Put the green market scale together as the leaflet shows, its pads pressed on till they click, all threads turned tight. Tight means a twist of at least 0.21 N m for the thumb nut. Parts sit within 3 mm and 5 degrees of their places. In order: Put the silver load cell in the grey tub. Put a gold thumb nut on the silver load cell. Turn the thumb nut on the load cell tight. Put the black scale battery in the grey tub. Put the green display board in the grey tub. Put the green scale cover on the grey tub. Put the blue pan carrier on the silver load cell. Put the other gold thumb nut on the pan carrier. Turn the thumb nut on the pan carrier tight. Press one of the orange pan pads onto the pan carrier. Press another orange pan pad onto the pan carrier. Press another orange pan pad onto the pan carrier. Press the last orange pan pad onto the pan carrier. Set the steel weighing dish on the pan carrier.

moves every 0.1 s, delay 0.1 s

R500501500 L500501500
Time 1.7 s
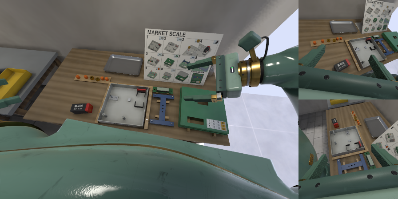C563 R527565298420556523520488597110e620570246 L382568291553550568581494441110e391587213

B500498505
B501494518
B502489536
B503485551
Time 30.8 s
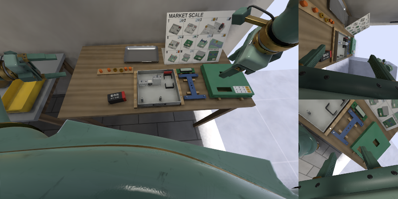C563 R564564313506594534549468581062e624526260 L404580328584532544538408495110e383588242

L558526531472505495500e514504544
L559524528473505499500
L559523525473504502500
L557522521474504506500
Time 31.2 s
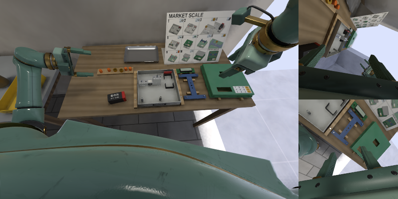C563 R564564313506594534549468581062e624526260 L428591342590537522530409530110e389590261

L553520517475503510500e514489542
L547519514477501513500e513486540
L540520512479499516500e513484537
L533519511482497519500e513481535
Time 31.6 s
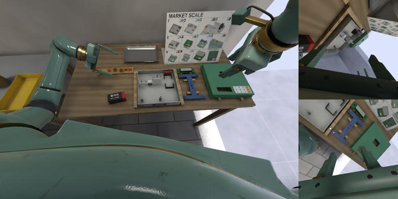C563 R564564313506594534549468581062e624526260 L451599350585553501542431559110e395586280

L525518511485495521500e512479533
L517517511487494522500e511477530
L508516512489492523500e510476528
L501514513492490523500e508476525
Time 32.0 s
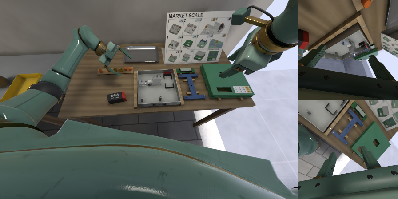C563 R564564313506594534549468581062e624526260 L462606354569571490553458574110e401577294

L494512514495489523500e507476521
L489509515497489522500e507476519
L485505516499489520500e506476516
L482503516500488519500e505478514
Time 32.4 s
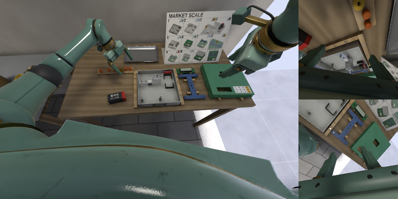C563 R564564313506594534549468581062e624526260 L461612361540591488551488586110e404567304

L480501516502488518500e504479512
L480499515503489516500e503482510
L481497514503491514500e503483508
L482497512503492511500e503486507
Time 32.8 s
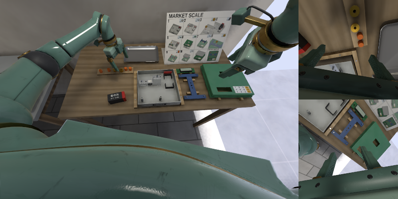C563 R564564313506594534549468581062e624526260 L453613368517598495537499593110e406558309

L485496510503493509500e502488505
L487497507502494507500e501491504
L491497505502496505500
L495499503501498503500
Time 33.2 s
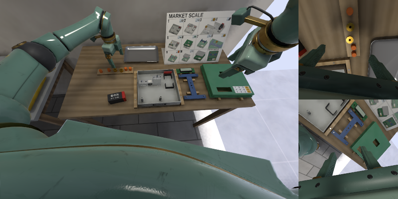C563 R564564313506594534549468581062e624526260 L447612372503600499527500596110e407553311

hold
hold
hold
hold
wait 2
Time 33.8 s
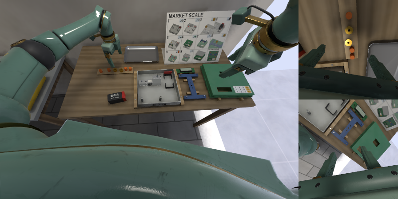C563 R564564313505594534549468581062e624526260 L445611373500600500525500597110e407552311

L500501499
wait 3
L500502500500499500500
L500505500500497500500
L501510499501494501500
L501514500501492501500
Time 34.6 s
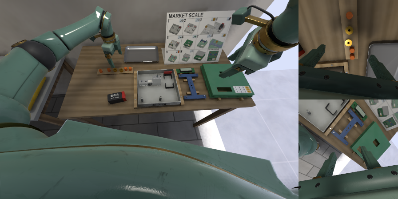C563 R564564313505594534549468581062e624526260 L445612373500600500523500597110e407553311

L501519500500490500500
L501522500500489500460
L502520500501489500460
L501517499501491500460
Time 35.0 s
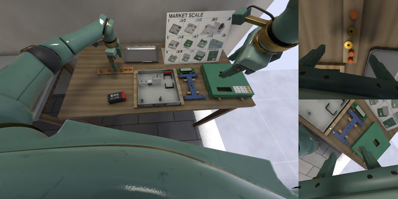C563 R564564313506594534549468581062e624526260 L446620373500600500510500600099e409557311

L501512499500494500476
L500508500500496500500
L500503500
hold
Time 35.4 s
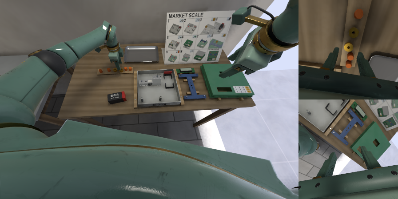C563 R564564313506594534549468581062e624526260 L446625373499600500499500600046e411560310

hold
hold
L500503500
L500507500
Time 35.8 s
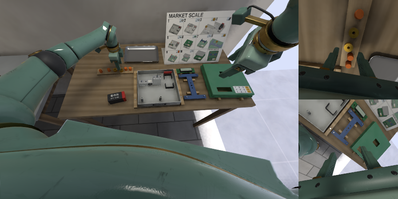C563 R564564313505594534549468581062e624526260 L446625373499600500499500600046e411560310

L500513500
L500517500500500499500
L500517500
L500514500
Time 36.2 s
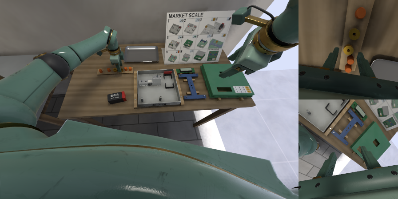C563 R564564313505594534549468581062e624526260 L446631373500600500499500600046e413562310

L500510499
L500507499
L500504500
hold
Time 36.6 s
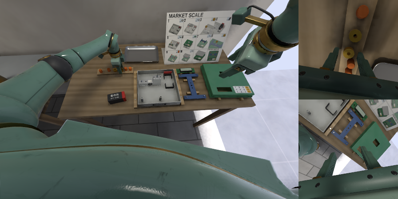C563 R564564313506594534549468581062e624526260 L446635373500600500499500600046e414564309

hold
L500500500500500500472
hold
hold
hold
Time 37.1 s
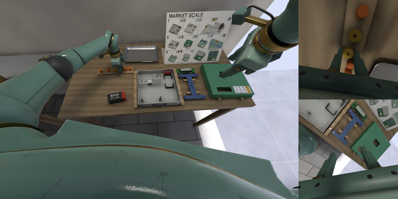C563 R564564313505594534549468581062e624526260 L446635373500600500499500600027e414564310

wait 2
L500496499
L501490498
L505482495500501500500
L511477490500502500500
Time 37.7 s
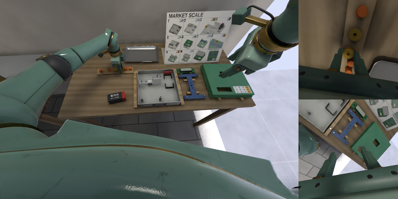C563 R564564313505594534549468581062e624526260 L447632373500600500499500600027e413564309

L524479482500504500500
L534483474499506500500e496491502
L541488468499507500500e501493503
L543491466499507500500
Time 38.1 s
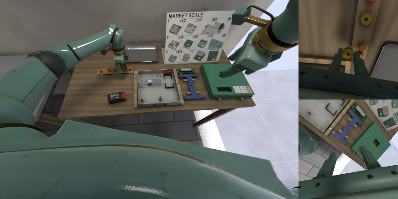C563 R564564313506594534549468581062e624526260 L458623364500600501506499600027e410560310

L543493466499506500500
L542494467499506500500
L536495472500506500500e513497506
L529497477500505500500e512494506
